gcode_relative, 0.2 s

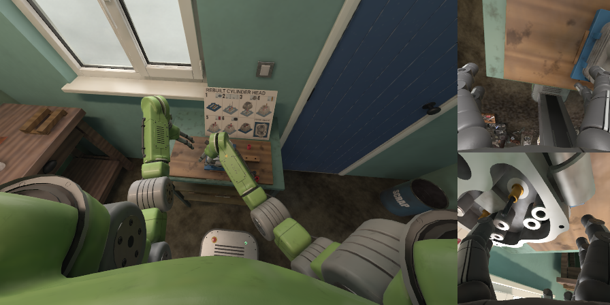R 533 140 117, 38 28 -88, -85 49 -21, 111, tips 23 -53 151, 18 74 146, -18 74 146, -18 -74 146. L 512 308 180, 3 1 -100, 16 -99 -1, 126, tips 19 83 142, 18 -82 141, -18 -82 142, -18 82 142. Base. Head 5 58. Camera 107 7 811, 52 5 -85, 9 -100 0

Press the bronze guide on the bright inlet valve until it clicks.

T1 G91 G1 X-1.2 Y3.1 Z12.2 A0.0 B0.0 C0.0 S111.7
T1 M100 (thumb) -2.3 -7.4 -1.0
T2 G91 G1 X-1.3 Y0.0 Z0.7
